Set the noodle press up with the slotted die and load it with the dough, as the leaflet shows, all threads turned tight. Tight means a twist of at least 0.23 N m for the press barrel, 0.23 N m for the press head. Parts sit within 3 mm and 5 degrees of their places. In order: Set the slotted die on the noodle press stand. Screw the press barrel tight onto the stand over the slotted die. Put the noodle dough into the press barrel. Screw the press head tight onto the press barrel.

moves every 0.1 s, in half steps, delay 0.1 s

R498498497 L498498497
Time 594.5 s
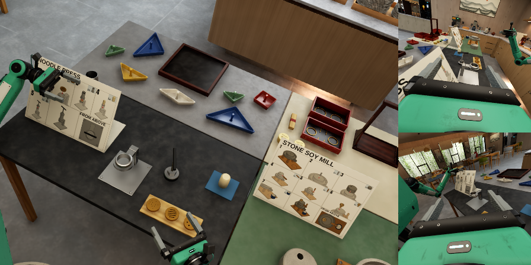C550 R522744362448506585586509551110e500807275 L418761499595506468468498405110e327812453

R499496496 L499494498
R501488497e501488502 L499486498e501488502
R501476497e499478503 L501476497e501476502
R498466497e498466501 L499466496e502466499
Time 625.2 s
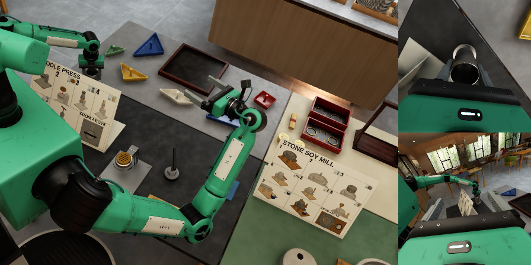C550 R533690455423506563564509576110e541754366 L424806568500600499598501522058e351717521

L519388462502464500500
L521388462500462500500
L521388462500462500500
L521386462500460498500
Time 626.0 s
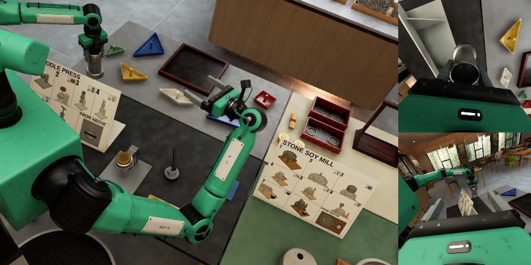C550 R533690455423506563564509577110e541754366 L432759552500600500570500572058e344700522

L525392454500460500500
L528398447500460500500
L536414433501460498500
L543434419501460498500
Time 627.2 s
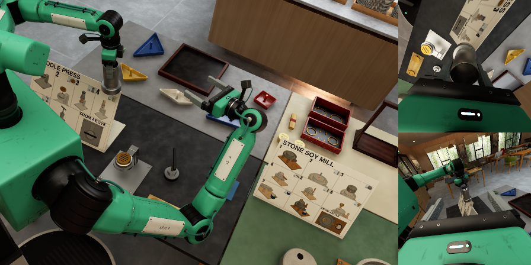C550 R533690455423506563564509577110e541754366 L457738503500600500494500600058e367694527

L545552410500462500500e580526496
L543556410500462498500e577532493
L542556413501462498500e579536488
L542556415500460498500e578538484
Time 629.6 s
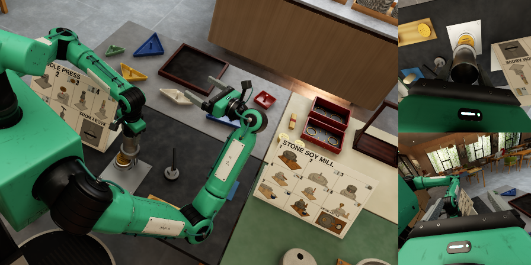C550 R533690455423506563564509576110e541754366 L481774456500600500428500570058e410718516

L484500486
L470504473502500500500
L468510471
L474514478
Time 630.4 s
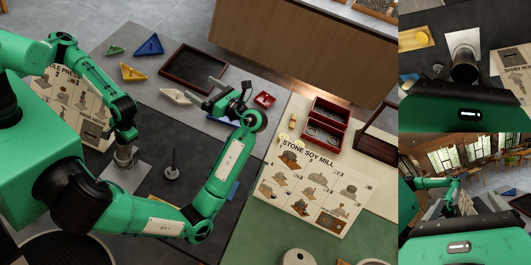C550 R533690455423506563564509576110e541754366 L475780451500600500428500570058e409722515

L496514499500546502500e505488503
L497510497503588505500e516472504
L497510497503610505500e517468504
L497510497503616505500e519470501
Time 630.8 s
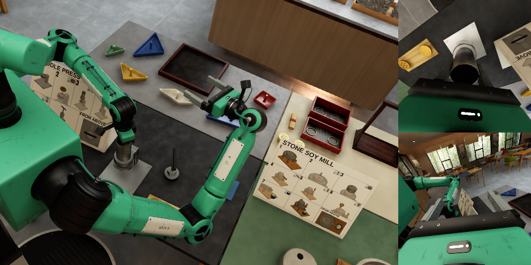C550 R533690455423506563564509577110e541754366 L476781451502600499473501596058e409718516

L497508497503616505500e522470498
L497508497503616505500e520470499
L499506496505616503500e520470499
L499506496504616501500
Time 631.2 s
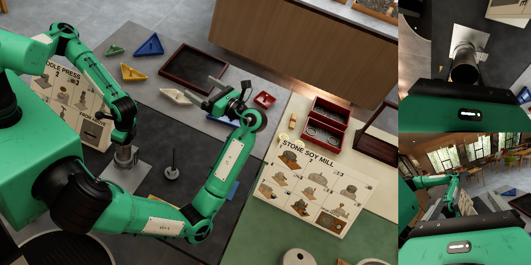C550 R533690455423506563564509577110e541754366 L475782451500600499554501584057e411711517

L499506494504616501500
L499506494502616501500e516474498
L497506495502616501500
L497506495502616501500e517472496
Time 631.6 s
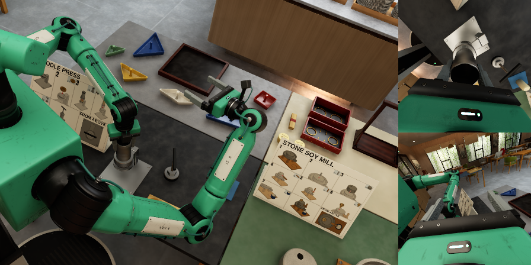C550 R533690455423506563564509576110e541754366 L476782451500600500596500527057e413707517

L497504495500614502500
L497504495500616502500
L497504497501616504500
L497504497501616506500e519472493
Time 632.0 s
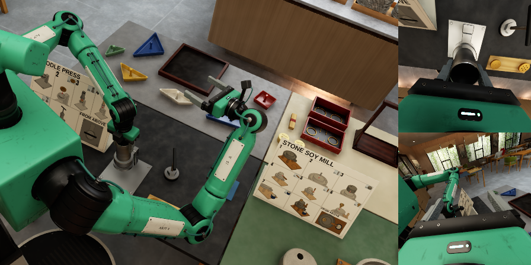C550 R533690455423506563564509576110e541754366 L475782451501600500578499438057e416700517

L497504497501616506500
L497504497501616506500
L497504497503614505500
L497504497503608505500
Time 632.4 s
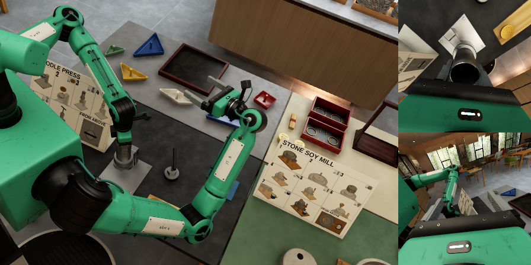C550 R533690455423506563564509576110e541754366 L475782451501600499517498401057e416696517

L497504497505568505500e520480491
L497502497505528503500
hold
hold
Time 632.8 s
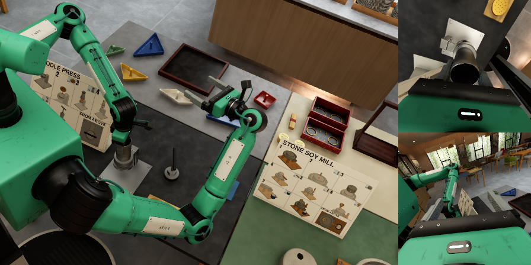C550 R533690455423506563564509576110e541754365 L475782451500600498476498403057e418692516

L497506497504500501515
hold
hold
hold
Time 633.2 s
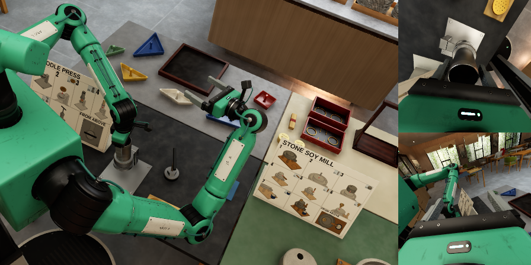C550 R533690455423506564564509576110e541754365 L475783451500600499476499403072e419693516

L498498500502492500500
L498498500501454498500
L498498499501412498500
L496498499500390498500
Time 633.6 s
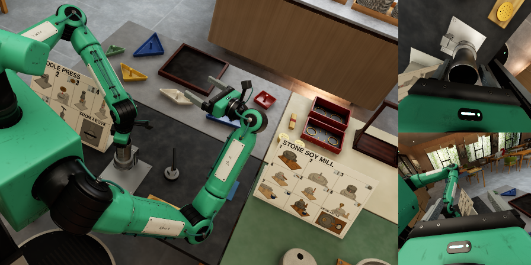C550 R533690455423506564564509576110e541754365 L475783451500600500498500400072e419693516

L496498501500386498500e489520505
L498498500501386498500
L498498499501386498500
L498498499501386496500
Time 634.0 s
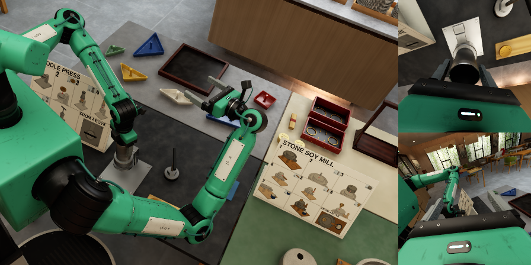C550 R533690455423506563564509576110e541754366 L475783451500600500573501431072e417698516

L498500499501386496500
L498500499500386498500e492528500
L498498500500386498500
L498498500500386498500
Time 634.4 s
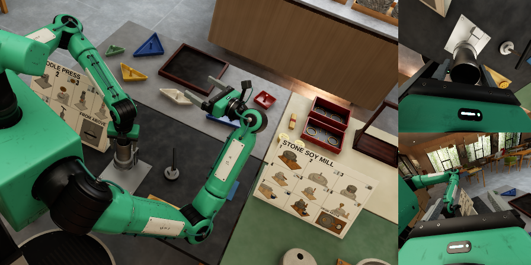C550 R533690455423506563564509576110e541754366 L475783451500600500600500508072e415704517

L498498499501386498500e492526500
L496498499501386498500
L498498499501386498500
L498500499500386498500e487530499
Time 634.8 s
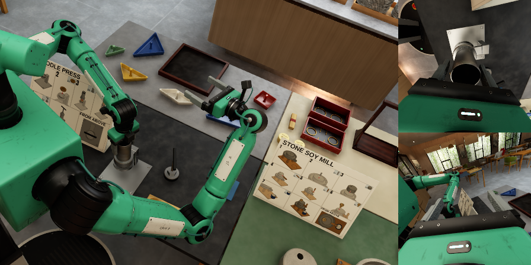C550 R533690455423506563564509577110e541754366 L475783451500600501561500580072e413710517

L498498499499386496500
L498498500501386498500
L496500499501388498500e492532494
L498498499501386498500
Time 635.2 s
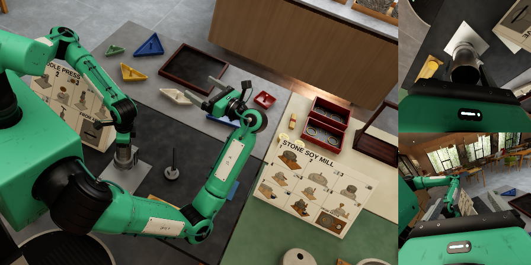C550 R533690455423506563564509576110e541754366 L475783451500600501471499596072e410719516

L498498499499386496500
L498498500499386496500e488532493
L498498499501388498500
L498498499501386498500
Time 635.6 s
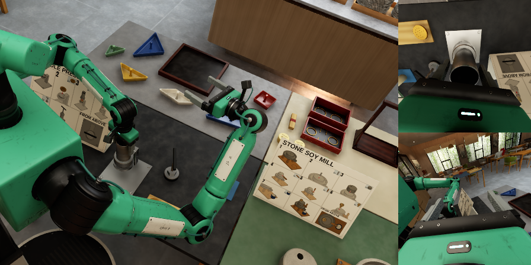C550 R533690455423506563564509576110e541754366 L475783451500600500415500552072e408724515

L498500499501386498500e489536490
L498498499501386498500
L498498499501394498500
L498498499500432498500
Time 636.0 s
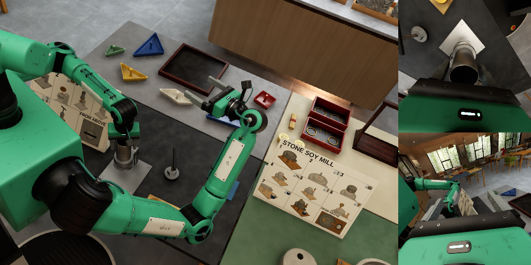C550 R533690455423506563564509577110e541754366 L475782451500600501404500472072e406732512

hold
hold
L498500499500500500460
L498500499500500500460
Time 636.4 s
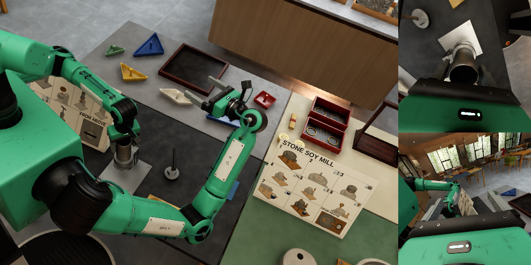C550 R533690455423506563564509576110e541754366 L476782451500600500412500453072e405735511

L498498499500500500460
L493498498500502500460
L493498498500502500490
L493498498500500500490
L493498498500500500490
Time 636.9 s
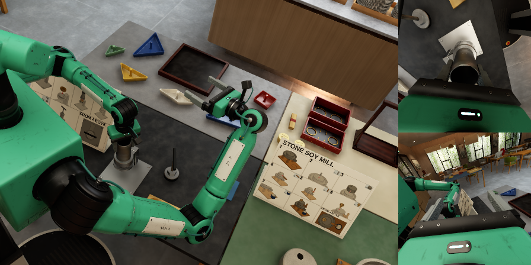C550 R533690455423506564564509576110e541754366 L476782451500600500412500453057e405735511

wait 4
L493498498500548500500e504478509
L496498499500594502500
L496498499500612502500
L496498499500614502500e512458514
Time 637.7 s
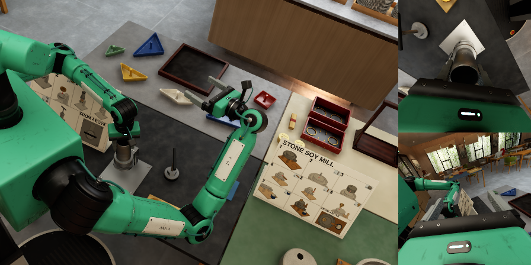C550 R533690455423506563564509576110e541754366 L476783451500600500401500484057e406732512

L496498499501614504500
L496498499501614504500
L496498499501614506500
L496498499501614506500e518460506
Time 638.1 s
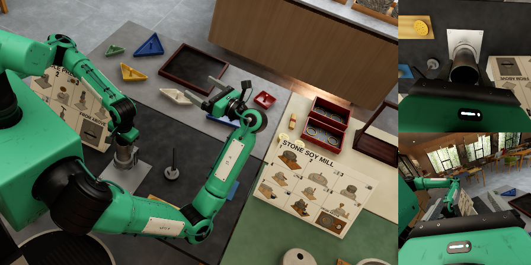C550 R533690455423506563564509577110e541754366 L475783451502600500429501571057e408722515

L498498499503614505500
L498498499503614503500
L498498499505614503500
L500498498505614503500e517462504
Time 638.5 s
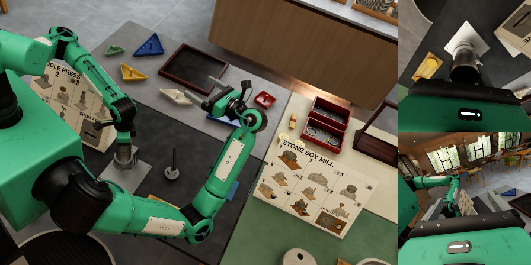C550 R533690455423506563564509577110e541754366 L475783451500600498505502600057e410715517

L500498498504614501500
L500498498502614501500
L499498496502614501500
L499498496502614500500e516468498
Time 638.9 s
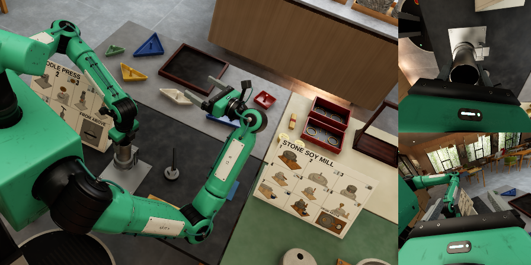C550 R533690455423506563564509576110e541754366 L475783451499600499570501571057e412710517

L499498496500614500500
L497498497500614502500
L497498497500616502500
L497498497501614504500
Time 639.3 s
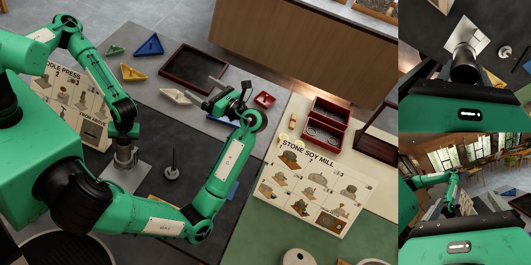C550 R533690455423506563564509576110e541754366 L476783452500600500599500485057e415703517

L497498497501614504500e515470496
L495498497501614504500
L495498497503614505500
L495498497503614505500
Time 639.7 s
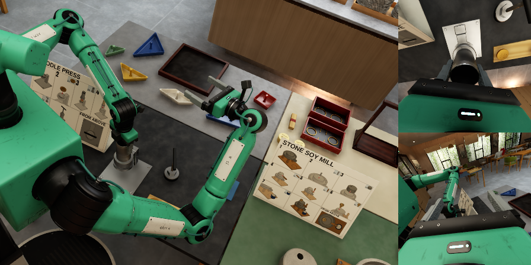C550 R533690455423506563564509576110e541754366 L476783451501600499555499416057e416697517

L495498497503614503500
L496498499505606503500e518474491
L496498499505566503500
L496496499505524503500
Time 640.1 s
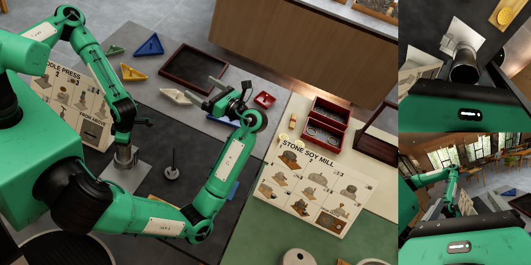C550 R533690455423506564564509576110e541754365 L476783451500600498480498402057e418693516

L496496499504504501500
hold
L496496499504500499515
hold
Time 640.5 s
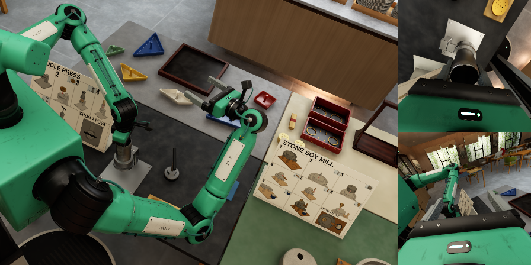C550 R533690455423506563564509576110e541754365 L476783451500600498476498403057e418693516

hold
L498498500
L499500502502492500500
L498500500502452500500
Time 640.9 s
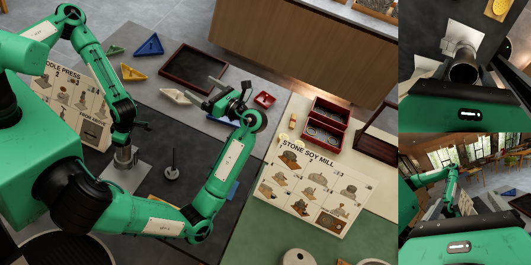C550 R533690455423506563564509576110e541754365 L475783451500600500476500403072e419693516

L498498499501410498500
L498498499501390498500e493520504
L496498501500388498500
L498500499500386498500
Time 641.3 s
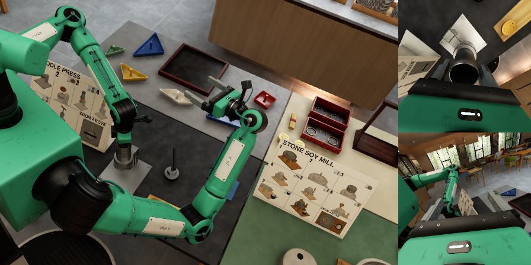C550 R533690455423506563564509577110e541754366 L475783451500600501539501408072e417697516

L498500499501386498500
L498500499501386498500e492524502
L498498500501386496500
L498498499499386496500
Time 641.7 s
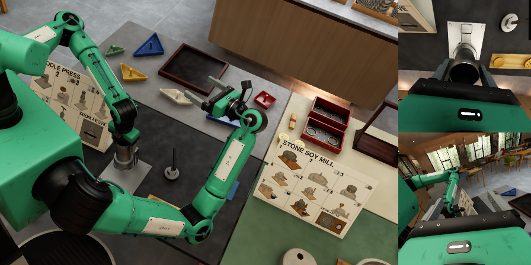C550 R533690455423506563564509576110e541754366 L475783451500600501590501457072e416701517

L496498499500388498500e492524500
L496500499500386498500
L498500499501386498500
L498500499501386498500
